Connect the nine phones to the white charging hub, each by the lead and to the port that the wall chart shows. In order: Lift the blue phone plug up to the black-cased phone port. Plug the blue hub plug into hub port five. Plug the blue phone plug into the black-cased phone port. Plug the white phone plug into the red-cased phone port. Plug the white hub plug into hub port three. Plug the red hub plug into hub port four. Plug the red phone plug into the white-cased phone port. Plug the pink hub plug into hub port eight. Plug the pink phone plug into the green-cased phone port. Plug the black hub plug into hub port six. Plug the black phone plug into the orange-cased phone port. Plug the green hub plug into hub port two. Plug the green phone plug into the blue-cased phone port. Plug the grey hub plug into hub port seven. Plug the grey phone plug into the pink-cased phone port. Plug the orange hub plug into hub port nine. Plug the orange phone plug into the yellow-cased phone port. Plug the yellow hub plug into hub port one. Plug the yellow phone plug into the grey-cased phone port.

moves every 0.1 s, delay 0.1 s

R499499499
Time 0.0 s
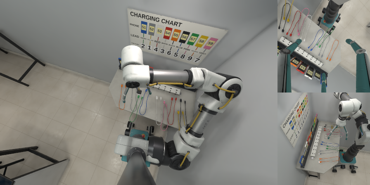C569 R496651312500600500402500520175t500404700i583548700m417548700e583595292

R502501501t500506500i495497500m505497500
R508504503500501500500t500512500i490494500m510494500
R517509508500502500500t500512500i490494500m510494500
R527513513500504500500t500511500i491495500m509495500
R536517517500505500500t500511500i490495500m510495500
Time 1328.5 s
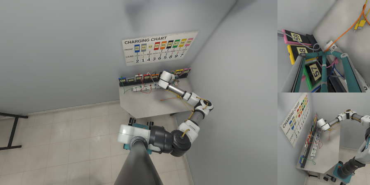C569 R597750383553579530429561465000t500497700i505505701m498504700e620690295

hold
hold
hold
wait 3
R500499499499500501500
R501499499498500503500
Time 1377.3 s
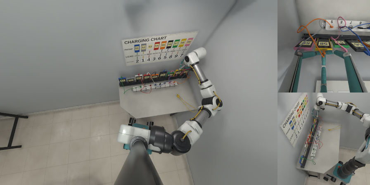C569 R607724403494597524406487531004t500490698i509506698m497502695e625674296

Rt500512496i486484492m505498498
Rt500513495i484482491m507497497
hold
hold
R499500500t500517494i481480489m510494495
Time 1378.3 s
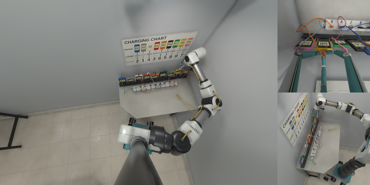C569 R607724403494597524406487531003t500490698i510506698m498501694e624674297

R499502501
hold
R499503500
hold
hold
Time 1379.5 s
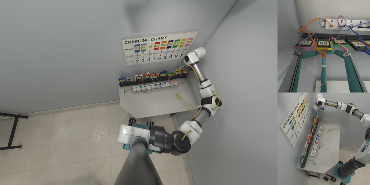C569 R607725404494597524406487531003t500490698i510506698m498501695e624674298

R499504500i474475484m514493493
R499504501t501522491i475475484
R500505501t501521492i476475485
R499505501
hold
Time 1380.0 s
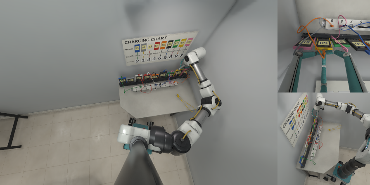C569 R607725405494597524406487531003t500490697i510506698m498501694e624674298

R499505500
hold
R499506500t501520492m513493494
hold
hold
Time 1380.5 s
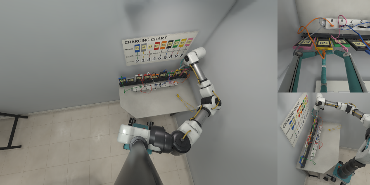C569 R607725405494597524406487531003t500490697i509506698m498501695e624674298

R499506500
hold
Rt501520493m512494495
hold
hold
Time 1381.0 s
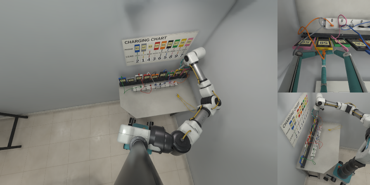C569 R607725405494597524406487531003t500490698i509506698m498502695e624674298

hold
R500506499t501525489i470471480m516492492
Rt501526489
R500507498t501524490i472472481m516491491
Rt501523491
hold
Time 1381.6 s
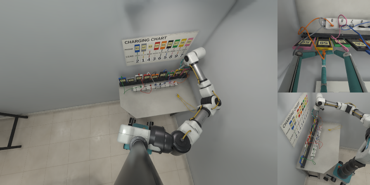C569 R607725405494597524406487531002t500490697i509506698m498501694e624674298

R500507499
Rt501524491i472471482m515492493
R499508499
hold
hold
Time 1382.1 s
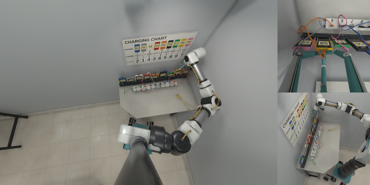C569 R607726405494597525406487531002t500490698i509506698m499501694e624675298

Rt501524490m514493493
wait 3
Rt501524490i473470481m513494494
hold
Rt501524490
Rt501524490
Rt501524490
Rt501525490i472469481
R499508500t501525490i472469480
Rt501525490
R499509500t501525490
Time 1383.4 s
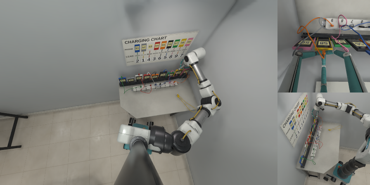C569 R607726405494597525406487531002t500490697i509505697m499501694e624675298

Rt501525490
Rt501525490
R499507499t501525490
R499507499t501525490i472468480
Rt501525490m513494495
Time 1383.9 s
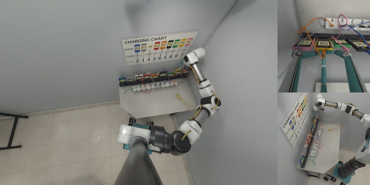C569 R607726405494597525406487531002t500490697i509505697m499501694e624675298

Rt501525490m512494495
R500507499t501525490
Rt502525490
Rt502525490
Rt502525490
Rt502525490
Rt502525490
Rt502525490
Rt502525490
Rt502534484i461464471m518490491
R499505499t502542478i453460461m528485484
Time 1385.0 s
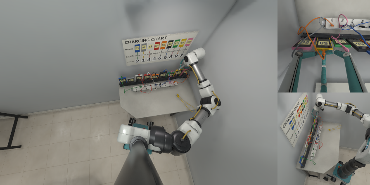C569 R607726405494597525406487531002t500490697i509506697m498501694e624675298

R499502499t502543477i452459459m529484482
R499500499t502538480i456460464
R499499499t501529487i462473476m522487488
Rt500510496i487488494m507496496
Rt500499500i500500501m499500500
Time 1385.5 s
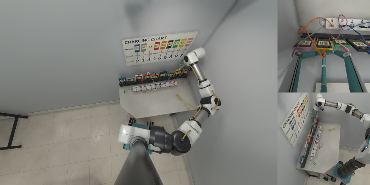C569 R607726405494597524406487531000t500492696i506507697m500500694e624675298

Rt500493502i509502502m492506503
Rt500492502i510502502m487508505
Rt500493502i507503501m488507505
Ri504502501m492505503
Rt500498501i503501501m495502502
